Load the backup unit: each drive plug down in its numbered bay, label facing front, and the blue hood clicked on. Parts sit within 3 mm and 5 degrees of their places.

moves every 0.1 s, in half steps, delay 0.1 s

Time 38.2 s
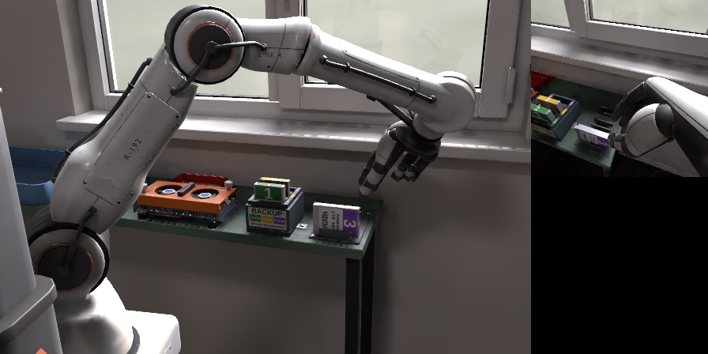C520 R552604512451585519535499594022t521545677i534588678m509588678r486557594l470555584e479523437

R496546499508500527500
R490534502506500517500
R490516500502500510500
hold
hold
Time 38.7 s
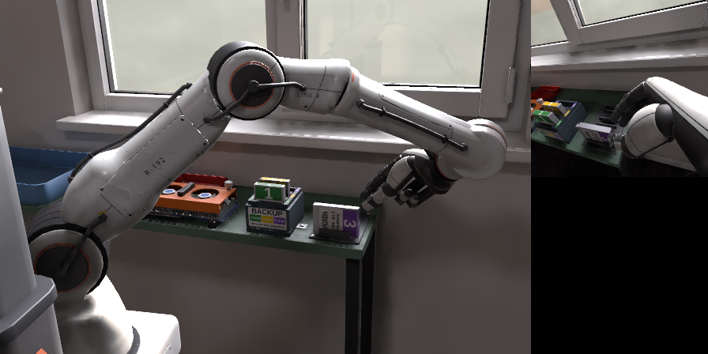C520 R552613511434571524535500594022t521545677i534588678m509588678r486557594l470555584e491534438

hold
hold
R496502499
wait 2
R496502499
R488510503
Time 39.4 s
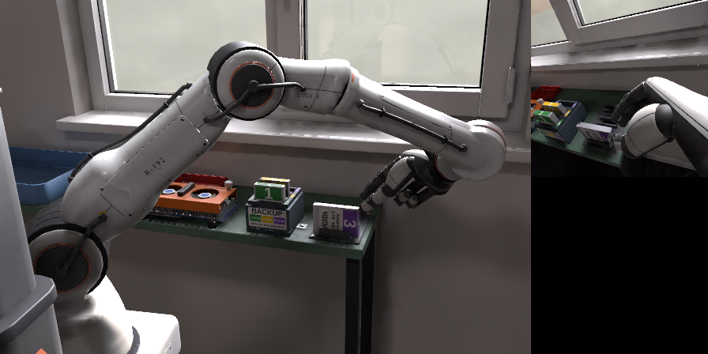C520 R552613512434571524535500594022t521545677i534588678m509588678r486557594l470555584e491534438

R481518505
R475522506
R473522506501500498500i500499500
R475520506t500504499i500497499m500498499r500500499l500500499
R478518503t500501500i500499500m500499500l501500500
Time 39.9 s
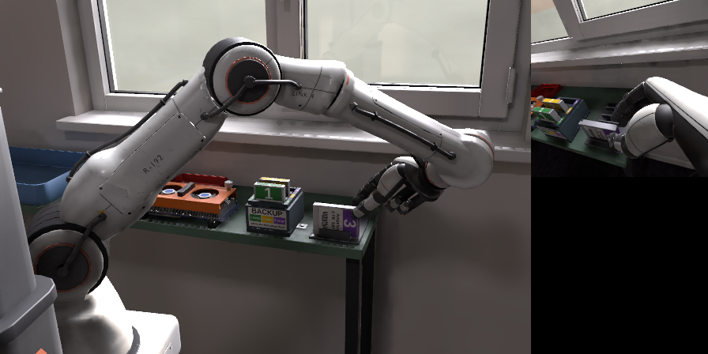C520 R547617513434571525535500594022t521545677i534588678m509588678r486557594l470555584e489532438

R486512501t500505499i500498499m500498499
Rt501508498i499496499m499497499r500500496l501501497
Rt500499500i500500501m500500501r500500501l500500501
Ri500500501m500500501r500500501
Ri500502500m500497501
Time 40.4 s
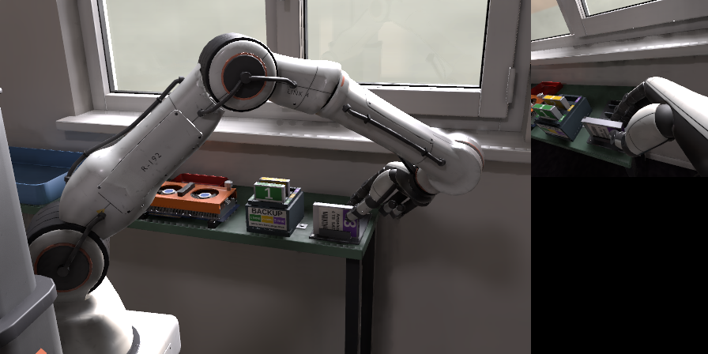C520 R544620514435572525535499594014t522550675i533585678m509586677r486557592l470556582e488531439

Rt500498501m500495500
Ri500502500m500495500
Rt500505499i500497500m500499499l500500499
Rt501516496i499491498m500495497r500501496l501501497
Rt502525492i498487496m499490495r500500496l501501496
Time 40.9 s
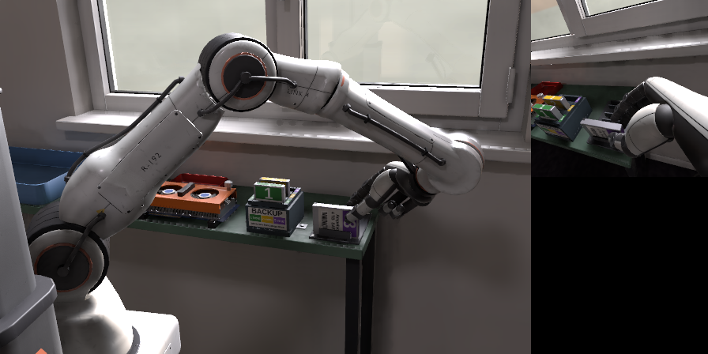C520 R545620514435572525535499594017t521546677i533587678m509582678r486557594l470555585e488531439

Rt502523492i498489496m499487494r500500496l501501496
R497496497t502523492i498488496m499486494r500500496l501501496
R496474499498500492500r500500496
R496446499494500485500r500501496l500501497
R494416499491500479500r500501496l500501497
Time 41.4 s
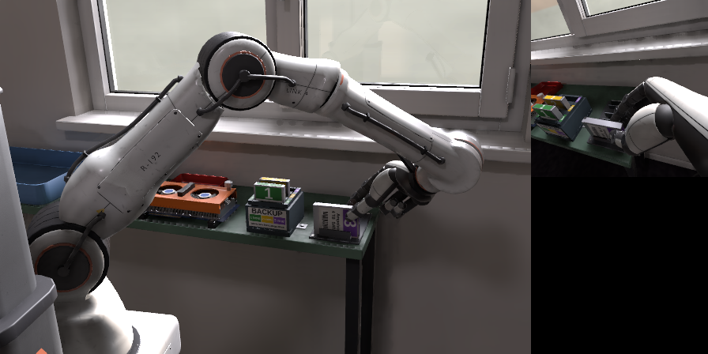C520 R544618514436573524535499594009t521551676i533582677m509582677r486557587l470557578e486530439

R492402500490500474500
R486402509489500470500r500501496l500501497
R476412522486500466500
R463436535486498464500
R453454546486498464500r499502498l500501498
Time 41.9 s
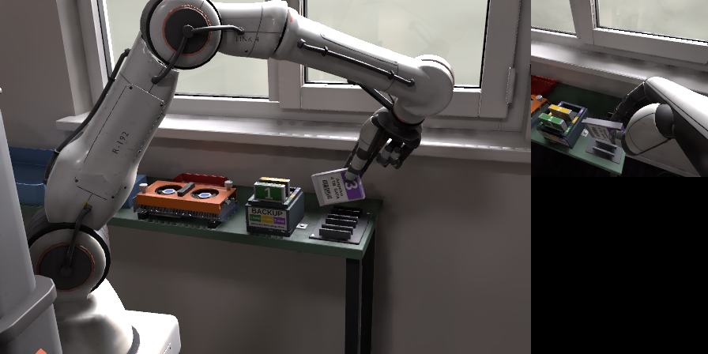C520 R543595516457589517536500593009t521551676i533582677m509581677r486558582l469559574e467514437

R450468551486500464500
R449474553488500464500
R446478551488500464500
R443480548486500464500
R444486542486500464500
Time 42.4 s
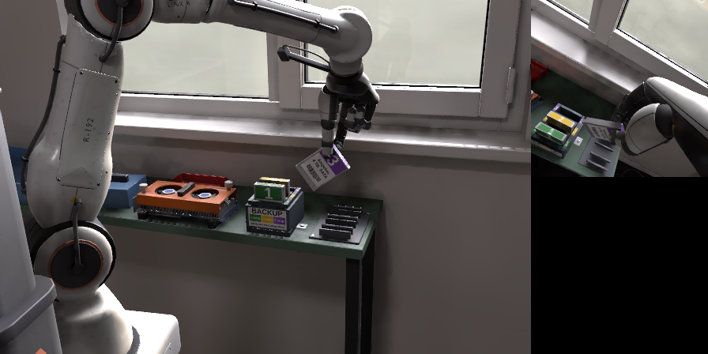C520 R531587530489599504536500593009t522551676i533582677m509581677r486560580l469560572e444505435

R443492538488498464500
R440498532488498464500
R439502529488498464500
R442506524488500466500
R445510521488500468500
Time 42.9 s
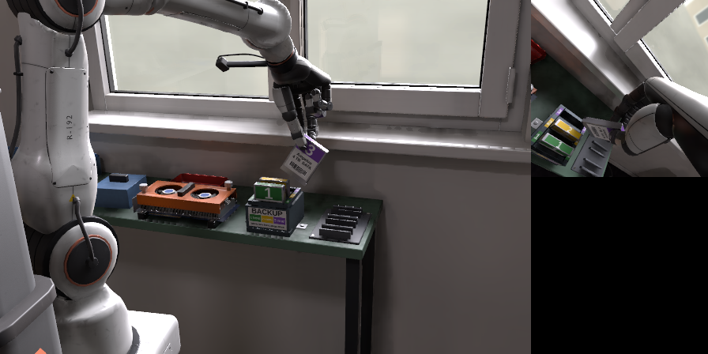C520 R518585540523597491535501593009t522551676i533582677m509581677r486560580l469560572e430502430

R445510521488498468500
R447510518487500470500
R449512518486500468500
R449518518486500466500
R455522517486500468500
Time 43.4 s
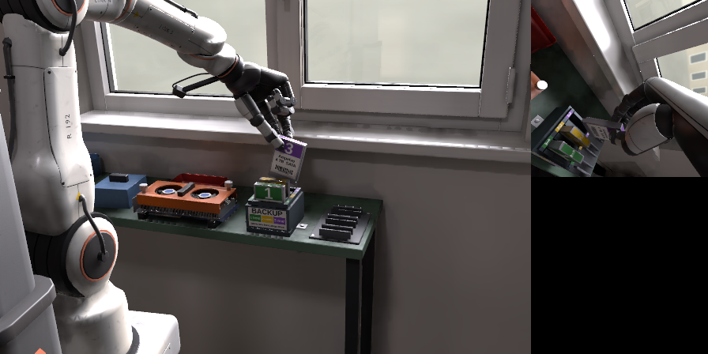C520 R505587545551584480536500593009t522551676i533582677m509581677r486560580l469560572e426502429

R468522512490500474500
R481516505494500483500
R492508500496500493500
hold
hold
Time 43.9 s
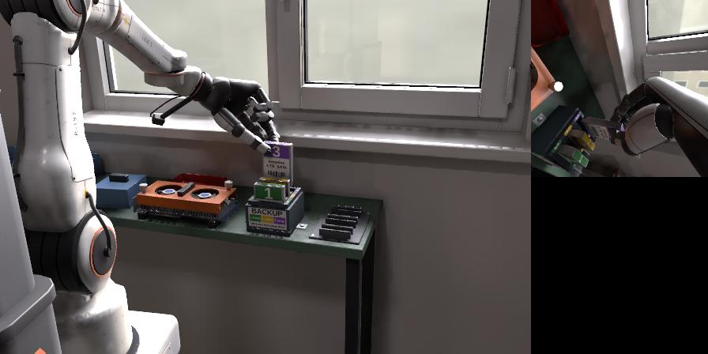C520 R498591548566571475536500593009t522551676i533582677m509581677r486560580l469560572e426503434

hold
hold
hold
R499498496
R501498496
hold
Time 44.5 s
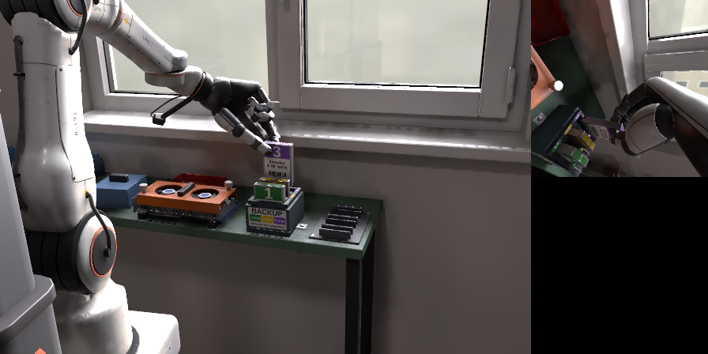C520 R499591548566571474536501593009t522551676i533582677m509581677r486560580l469560572e426503434

hold
hold
R497504497497496497500
R498512499497494495500
R498514499497496497500
R498516499
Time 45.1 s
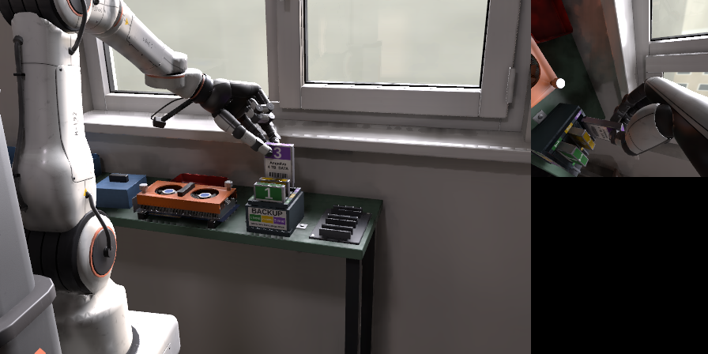C520 R499592548568569475534501594009t522551676i533582677m509581677r486560580l469560572e426503434

R498518499
R500524498
R499534496t501522492r500501499
R499542496
R497542497
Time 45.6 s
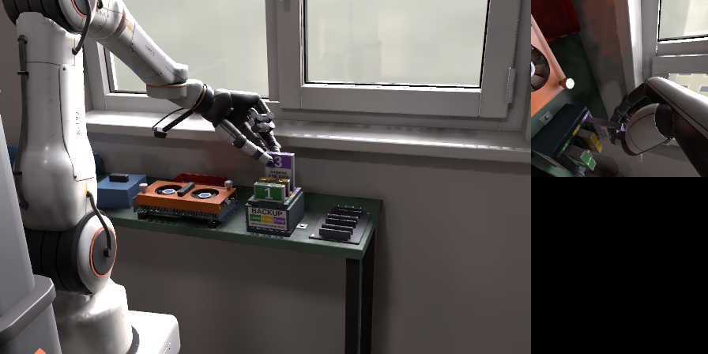C520 R499599548568569474533502594009t522551676i533582677m509581677r486560580l469560572e427503437

R497538497
R499522496
R499508496
hold
hold
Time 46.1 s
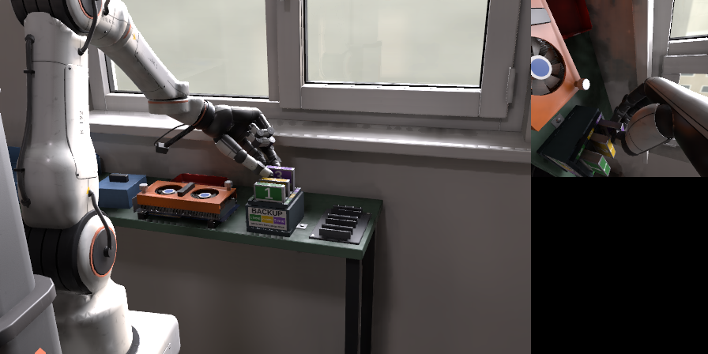C520 R499606548568569475533502594009t521551676i533582677m509581678r486561579l469560572e428504441

R500500498t500511496i499494498m499493497
R500500500t500499500i500499500m500499500
R500498502i500501500m500501500
R500492500t500499500i500502500m500502500
R500472498502500501500t500499500i500503500m500502500
R494452499503498505500t500498500i500503500m500503500
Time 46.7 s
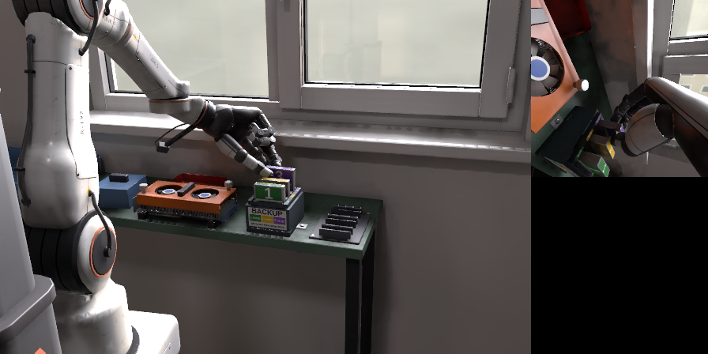C520 R499606548568569474533502594013t522549676i533583677m509583678r486561579l469560572e428504441

R467444510505498511500t500498500m500503500r500500501l500500501
R439448520506498517500t500497500i500502500m500504500r500499502l500499502
R417466530505498521500r500497509l501497507
R403486533505498521500t500497501i501503501m500503500r500498506l502495507
R399498534507498521500t500496501i501505501m500504500l501498507
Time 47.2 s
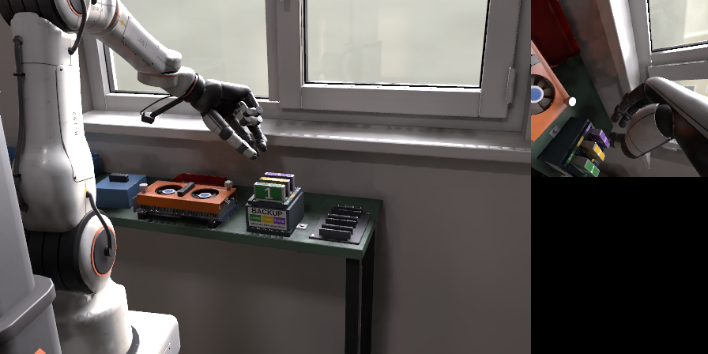C520 R488594553560577479531502595021t521545676i533587677m509588678r486559583l469558575e426503434

R401500533507500521500t500496500r500498505l500500504
R401498535507500521500l500501504
R401500533507498521500r500498504
R399500534507498523500r500500503l501500502
R401500533505498523500r500501502
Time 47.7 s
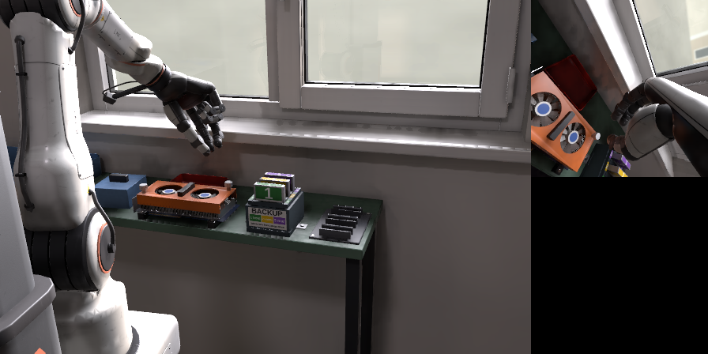C520 R460594563545588485530501595030t521541676i534592678m509592678r486556591l469556583e424503436

R399500534507498523500
R401502533507498521500r500501501
R399502534507498521500
R399500534507496523500
R403500533507496523500
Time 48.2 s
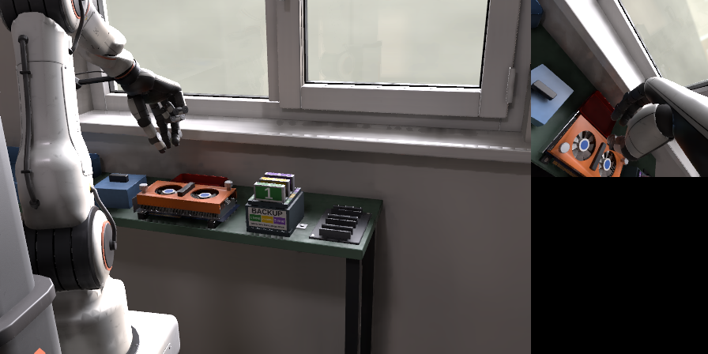C520 R433594573527596491528501596030t521541676i534592678m509592678r486557594l470556584e421504442

R401502533507498523500
R405508532507498523500
R410514529507498521500
R433534522506498519500
R458554512506498515500
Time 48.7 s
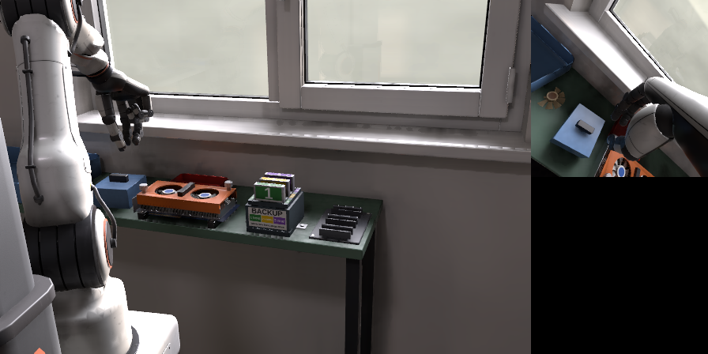C520 R406595582509600497525501597030t521541676i534592678m509592678r486557594l470556584e418506448

R482558504505500511500
R495550497
R501530496503500503500
hold
hold
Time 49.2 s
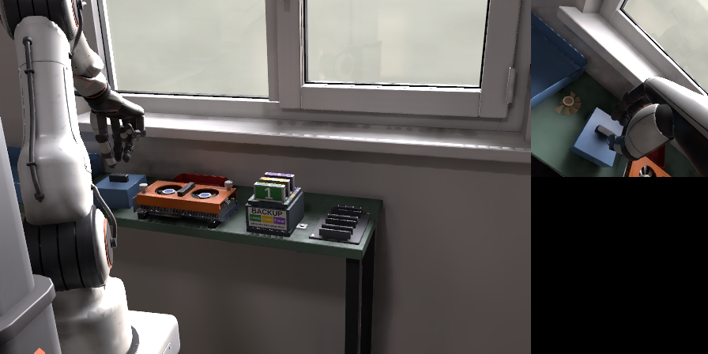C520 R400607584501600499524501597030t521541676i534592678m509592678r486557594l470556584e417507452

hold
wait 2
R497504497
hold
R500502498
hold
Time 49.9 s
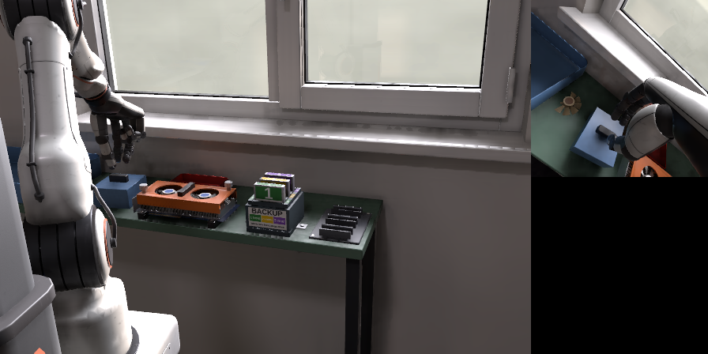C520 R400607584500600500524500597030t521541676i534592678m509592678r486557594l470556584e417507452

hold
hold
R498516499
R496530499
R498538499
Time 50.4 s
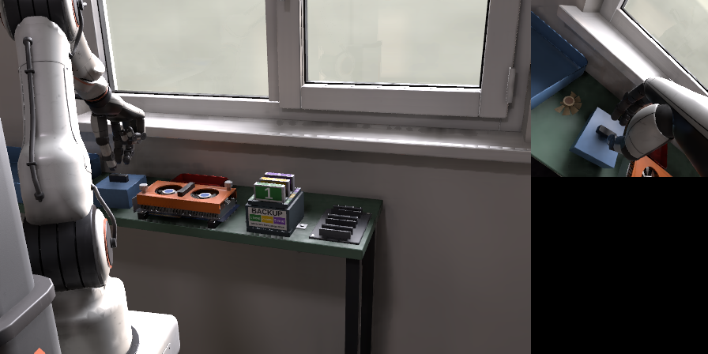C520 R400609585501600500524500597030t521541676i534592678m509592678r486557594l470556584e417507452

R500536498500500500500t500502501i500498500m500498500
R499534496t500503500i499497499m500498499r500500499
R499526496t500501500i500499500m500499500r499500500
R499516496
hold
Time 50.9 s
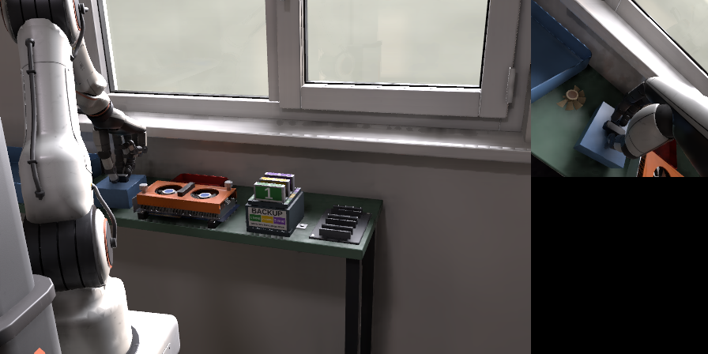C520 R400617585500600499524501597026t521543677i534590678m509590678r486557593l470556584e416509456

hold
Rt500502500i500497500m500497500
Rt500505500i500494500m500495500
Rm500495500
Rt500504500i500493500m500494500
Rt500504500i500494500m500495500
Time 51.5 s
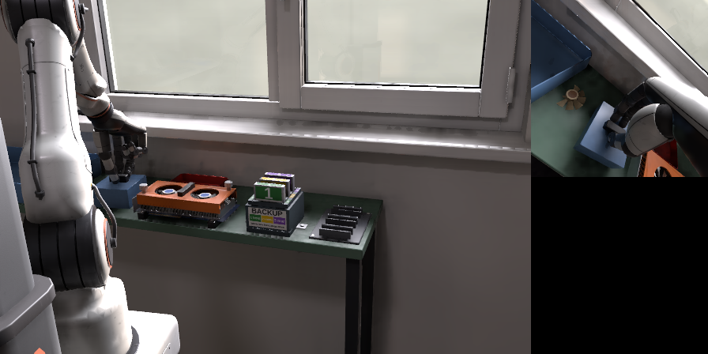C520 R400617585500600499524500597017t522547677i534585678m509586678r485557594l470556584e416509456

Rt500499500i500493500m500494500
Rt500499500m500498500
Rt501513496i498493497m500494497r500500498l500500499
Rt503528491i497489495m499490495r500500496l500500496
Rt504538485i496485493m499486492l501501496
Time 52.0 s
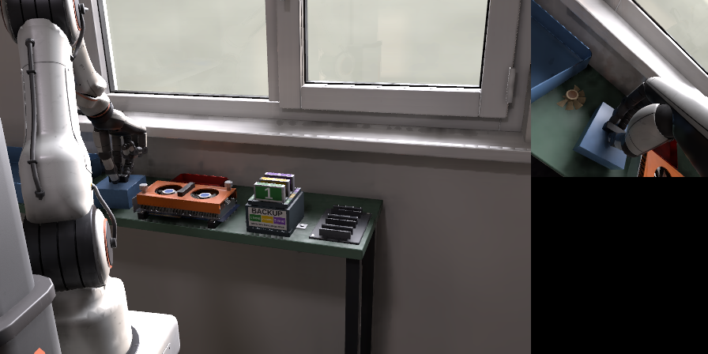C520 R400617585500600499524501597011t521547677i534579678m509580678r485557593l469556584e416509456

R500498498t504536486r500500496l501501496
R500478498i497483493m499485492r500501496l501501497
R500452498r500501496l501501497
R500420498r500501496l501501497
R499402496r500501496l500501497
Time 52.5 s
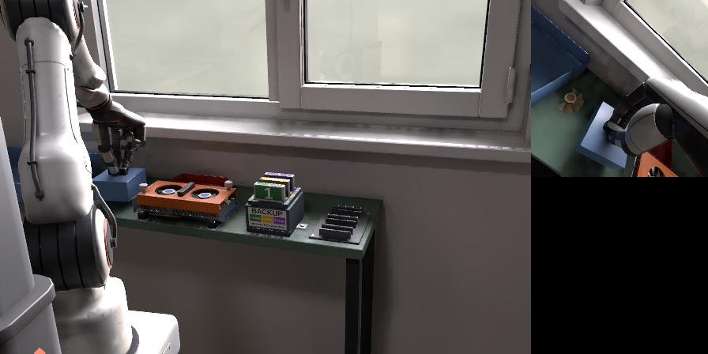C520 R400611585500600499524500597010t521549676i534580678m509580677r486557586l470558578e416508454

R498394499
R501396496r500501496l500501497
R522404487
R548424475500502500500
R573456462r499502499l500500499
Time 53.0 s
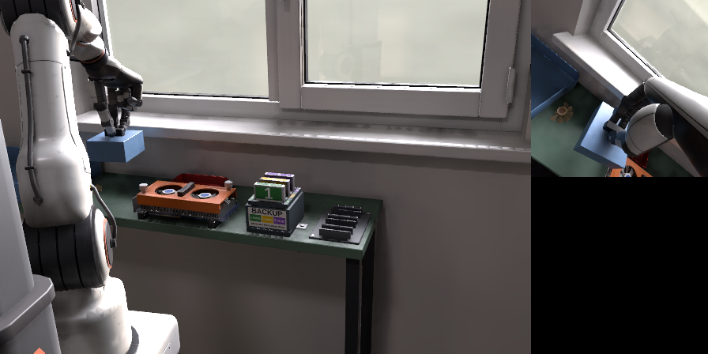C520 R403584583501600500524500597010t521549676i534580678m509580677r486558581l469559573e418505446

R590484455498504500500
R596498453498504500500
R597500451500504500500r500502499
R597500451
R595500451500504498500
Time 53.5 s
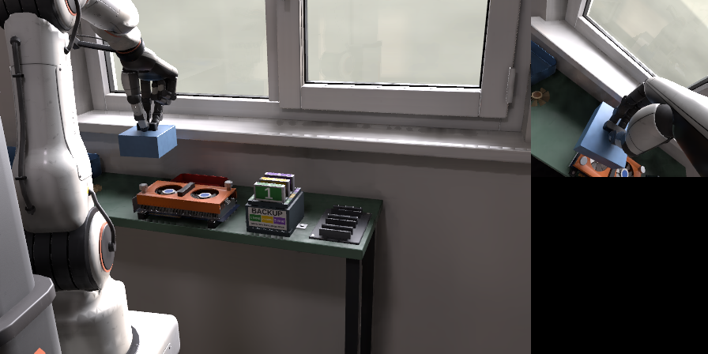C520 R428580572500600500527500596010t521549676i534580678m509580677r486561580l469559573e423502432

R595500451
R597500451500504498500
R597500451498504499500
R595500451498504499500
R597500451500504498500
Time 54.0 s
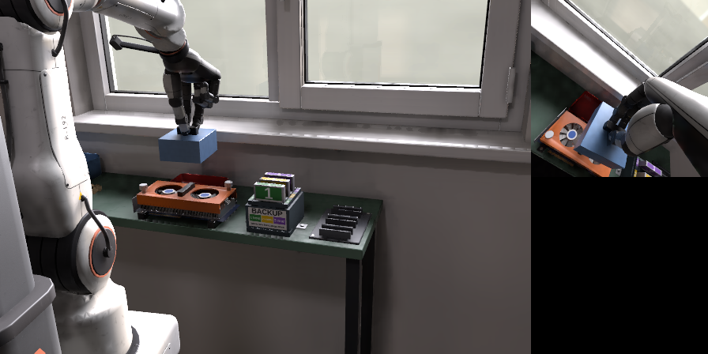C520 R455580559500600500530500595010t521549676i534580678m509580677r486561579l469559573e424502423

R595500451500504498500
R595500451
R595500451500504498500
R595500451500504498500
R595502451498504499500
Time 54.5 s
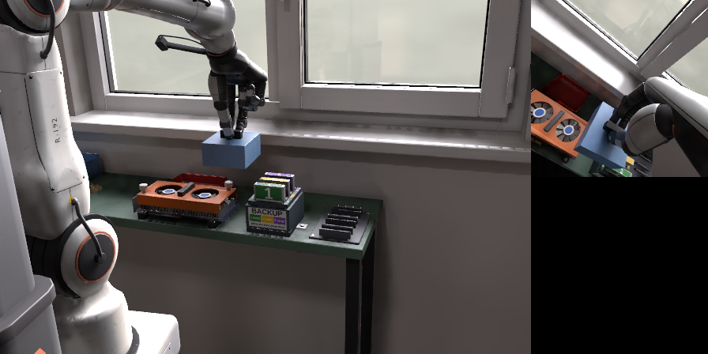C520 R482580547500600500533500594010t521549676i534580678m509580677r486561579l469559573e423502420

R590512455
R577526460500502498500
R551546472
R522560487500502498500
R505562495
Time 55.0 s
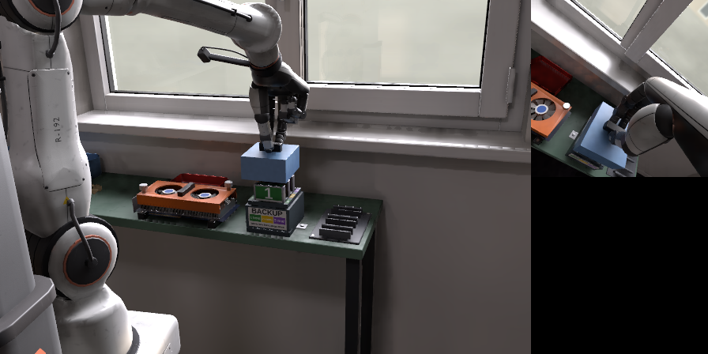C520 R502587537500600500535500594010t521549676i534580678m509580677r486561579l469559573e426502424

R497550497
R495528497
R497510497500500498500
R497500497
hold
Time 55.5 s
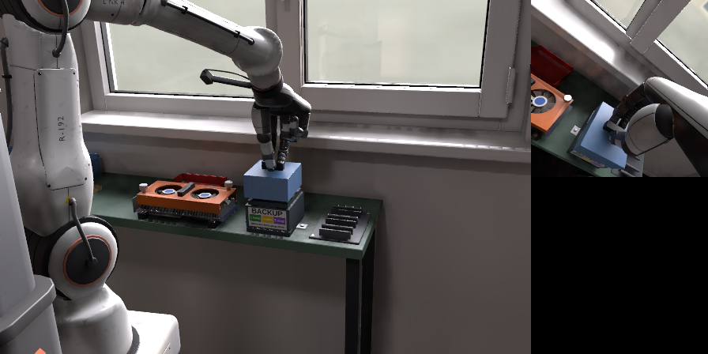C520 R502596537500600500535500594010t521549676i534580678m509580677r486561579l469559573e428502427

Rt505534486
hold
R500502498502502500500
R502506500503504497500
R500508502503504497500
R500508500
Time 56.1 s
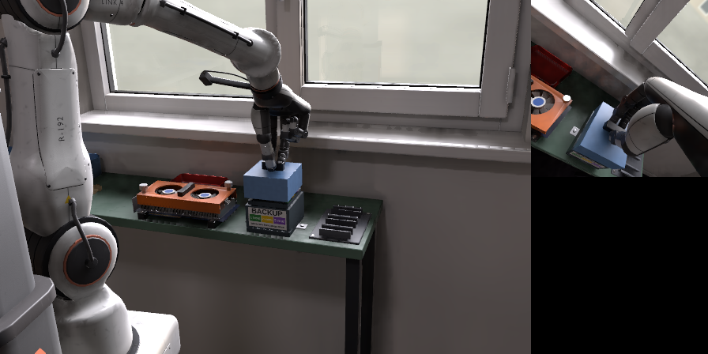C520 R502597537501600501537499593009t522549676i534580678m509581677r486561579l469559573e427502426

R499510496
R499512496
R499512496
R499510496
R499510496
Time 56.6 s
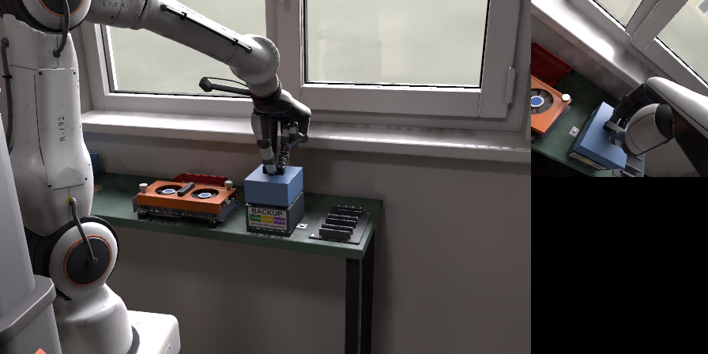C520 R503600538502600501537498593009t522549676i534580678m509581677r486561579l469559573e428502427

R499510496
R499512496
R497514497
R497520497
R499524496
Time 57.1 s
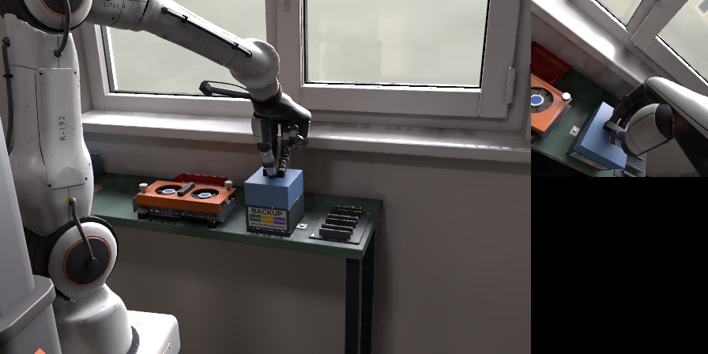C520 R503601538502600502538498593009t522549676i534580678m509581677r486561579l469559573e428502427

R499528496t504534487
R497534497
R497536497
R500502498
hold
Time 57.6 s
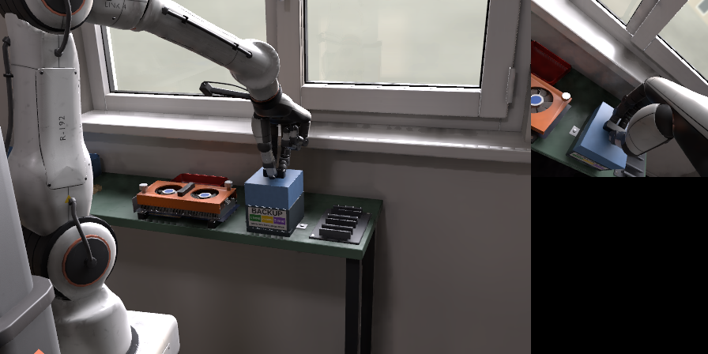C520 R503601538502600502538498593009t522549676i534579678m509580677r486561579l469559573e429502428

hold
R497502497
hold
hold
R497500497
R497498497
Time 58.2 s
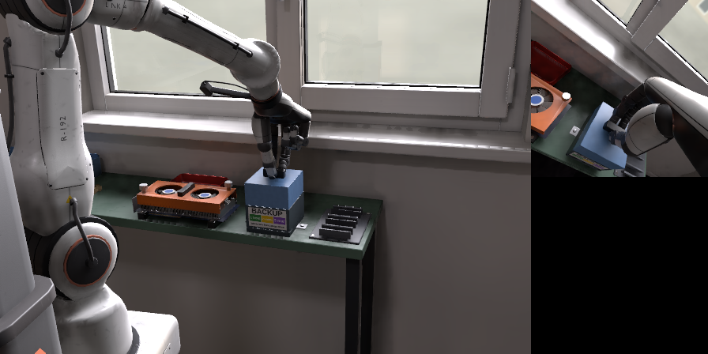C520 R503601538502600501538498593009t521549676i534580678m509580677r486561579l469559573e428502427

R497496497
hold
R497494497
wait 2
R497498497t502518495i498491497m499492497
Rt500499500i500499500m500499500
Ri500501500m500501500
R497494497t500499499i500501499m500501499
R497478497t500499499i500502499m500502499
R499462496t500498500i500502500m500502500
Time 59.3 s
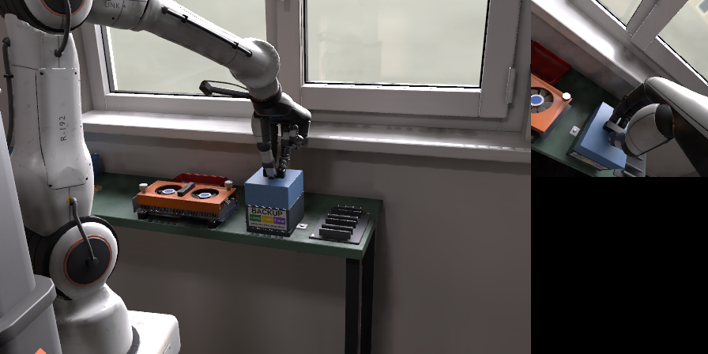C520 R503601538502600501538498593014t521547676i535582678m510583678r486561579l469559573e428502427

R495448489t500492500i499510500m500509500r500497504l501498503
R493442479t500488501i499514500m500514500r500496505l500498504
R488436468t500485501i499517500m500516500r500497509l501497508
R483438461t500491500i500511500r500499507l501499505
R484450465t500496500r500499505
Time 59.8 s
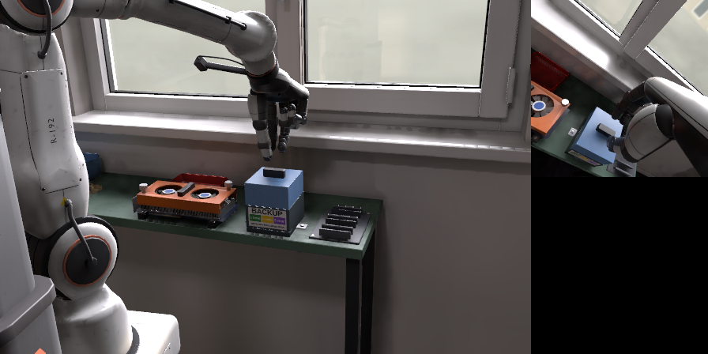C520 R501586534502600502538497593041t521535677i534597678m510597678r486557585l469557577e423502421

R489464472i500501500m499501500r500500503l501500502
R496482482r500500503l500500502
R498496492499500502500r500500503l500500502
Rl500500502
Rl501500502
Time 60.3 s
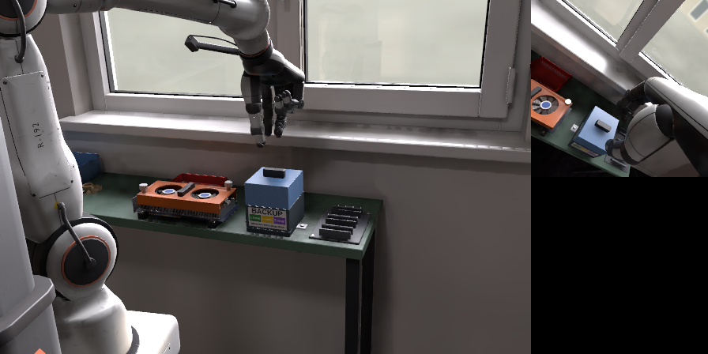C520 R499578529502600502538498593050t521531677i534602678m509602678r486557592l469556582e418502416

Rr500500501
Rl501499501
hold
hold
hold
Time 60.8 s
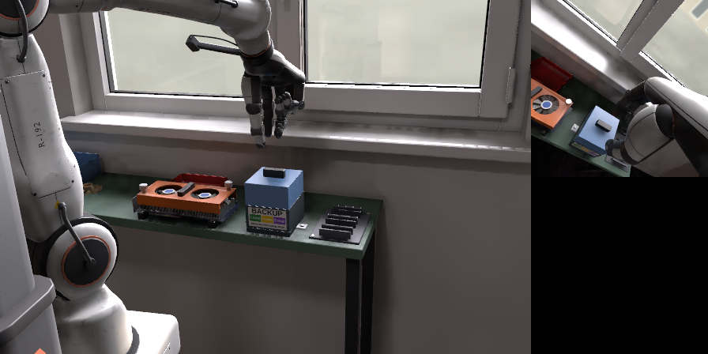C520 R499578529501600501538498593050t521531677i534602678m509602678r486557594l470555584e418502416

hold
hold
hold
hold
hold
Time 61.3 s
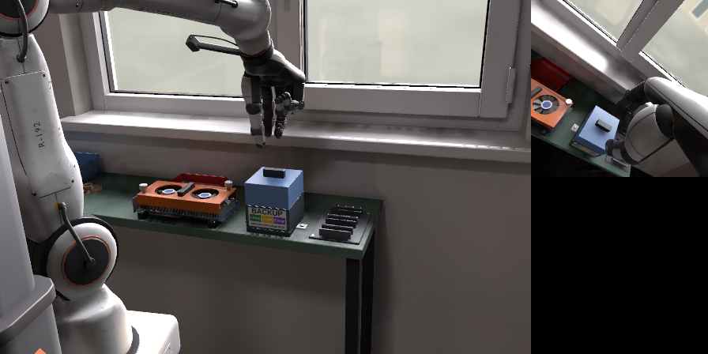C520 R499578529501600501538498593050t521531677i534602678m509602678r486557594l470555584e418502416

done
